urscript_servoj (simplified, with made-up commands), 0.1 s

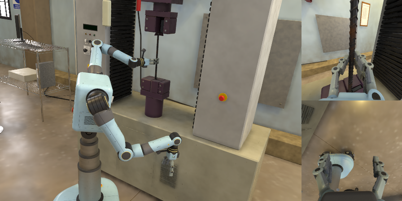R joints 29 0 85 0 -114 0, 495 -242 641, -11 0 -99, 0 -100 0, 104. L joints 9 123 130 14 -57 -67, 555 456 1213, 94 34 3, 34 -94 -1, 13. Torso joints 305. Camera 7 -1528 1622, 24 91 -35, 97 -23 7
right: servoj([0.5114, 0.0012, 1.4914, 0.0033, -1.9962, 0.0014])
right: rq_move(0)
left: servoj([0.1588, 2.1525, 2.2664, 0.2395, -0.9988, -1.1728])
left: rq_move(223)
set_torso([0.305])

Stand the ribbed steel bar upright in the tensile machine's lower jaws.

right: servoj([0.5121, 0.0004, 1.4919, 0.0025, -1.9974, 0.0010])
left: servoj([0.1179, 2.0873, 2.2848, 0.1919, -1.0338, -1.1818])
left: rq_move(255)
